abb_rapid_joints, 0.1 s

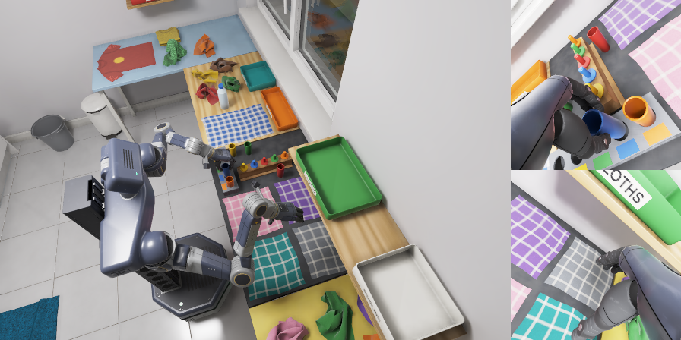R joints 22 75 -29 90 34 -115 24, 558 -193 273, 0 0 -100, 100 0 0, 96, tips 15 -12 123, 21 106 124, 4 106 125, -13 107 122, -28 104 102. L joints 74 71 -78 132 53 -88 50, 399 231 123, 0 0 -100, -100 0 0, 31, tips 15 -22 124, 24 -66 125, 6 -68 125, -10 -43 56, -22 -42 51. Torso joints 480. Base. Camera 361 -652 1338, 12 56 -82, 95 -29 -6
T_ROB_R: MoveAbsJ [22.1,74.6,-29.5,90.0,33.9,-115.4,24.1], vmax, fine, tool0;
T_ROB_R: g_MoveTo 96.0;
T_ROB_R: Set_thumb [14.9,-11.9,123.1];
T_ROB_R: Set_index [21.1,105.6,124.2];
T_ROB_R: Set_middle [3.9,106.2,125.3];
T_ROB_R: Set_ring [-12.5,106.7,121.6];
T_ROB_R: Set_little [-28.1,104.3,102.2];
T_ROB_L: MoveAbsJ [73.5,70.8,-77.9,132.4,53.3,-88.5,50.0], vmax, fine, tool0;
T_ROB_L: g_MoveTo 30.7;
T_ROB_L: Set_thumb [15.3,-21.6,124.1];
T_ROB_L: Set_index [23.6,-66.1,124.9];
T_ROB_L: Set_middle [5.8,-68.5,125.2];
T_ROB_L: Set_ring [-10.1,-43.4,55.7];
T_ROB_L: Set_little [-21.9,-42.0,51.0];
Set_torso [479.9];
Set_base [0.0,0.0,0.0];

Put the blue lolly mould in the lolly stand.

T_ROB_L: MoveAbsJ [72.4,70.8,-80.0,132.2,50.8,-88.9,50.8], vmax, fine, tool0;
T_ROB_L: g_MoveTo 16.3;
T_ROB_L: Set_thumb [16.2,-38.3,120.2];
T_ROB_L: Set_index [22.6,-59.5,123.1];
T_ROB_L: Set_middle [5.7,-59.5,122.2];
T_ROB_L: Set_ring [-10.2,-43.7,55.6];
T_ROB_L: Set_little [-21.4,-41.4,51.3];
Set_base [0.1,-0.1,0.0];
